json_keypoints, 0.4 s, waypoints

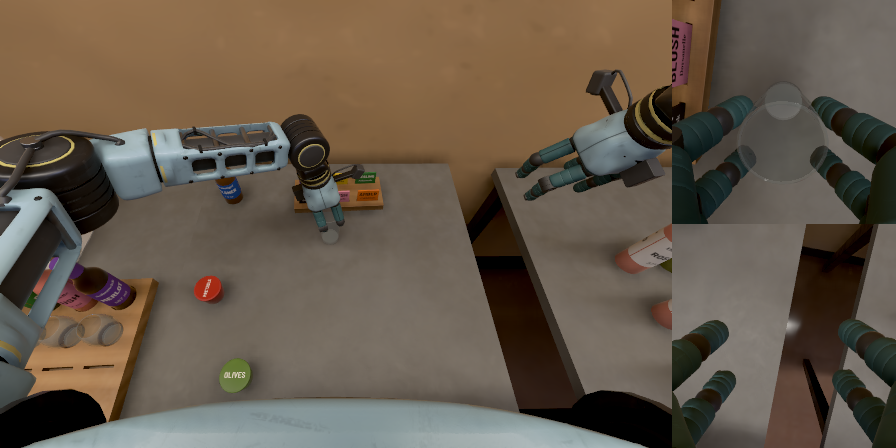R 422 -332 1124, 29 6 -96, 20 -98 -1, 66, tips 19 -41 131, 19 41 131, -19 41 131, -19 -41 131. L 492 15 922, 4 -16 -99, -96 -27 0, 34, tips 18 24 131, 19 -26 131, -19 -26 131, -19 25 131. Base. Head 0 57. Camera 124 -2 1464, 54 0 -84, 0 -100 0
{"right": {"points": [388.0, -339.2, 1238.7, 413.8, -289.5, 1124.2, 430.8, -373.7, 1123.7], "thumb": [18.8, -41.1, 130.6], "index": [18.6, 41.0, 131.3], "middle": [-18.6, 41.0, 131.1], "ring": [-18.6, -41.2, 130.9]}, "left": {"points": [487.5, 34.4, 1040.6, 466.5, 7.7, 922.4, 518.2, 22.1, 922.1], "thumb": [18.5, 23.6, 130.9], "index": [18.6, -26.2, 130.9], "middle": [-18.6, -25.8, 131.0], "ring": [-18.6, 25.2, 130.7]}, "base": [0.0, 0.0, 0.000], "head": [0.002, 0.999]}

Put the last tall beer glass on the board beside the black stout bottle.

{"right": {"points": [387.8, -339.2, 1238.6, 413.6, -289.4, 1124.1, 430.6, -373.8, 1123.6], "thumb": [18.8, -41.3, 130.6], "index": [18.6, 41.2, 131.3], "middle": [-18.6, 41.3, 131.1], "ring": [-18.6, -41.5, 130.8]}, "left": {"points": [471.0, 52.0, 1126.4, 460.7, 25.9, 1008.1, 496.2, 41.0, 1008.0], "thumb": [18.4, 15.6, 128.9], "index": [18.6, -13.2, 127.9], "middle": [-18.6, -12.8, 128.0], "ring": [-18.6, 14.2, 127.7]}, "base": [0.0, 0.1, 0.000], "head": [0.003, 0.999]}
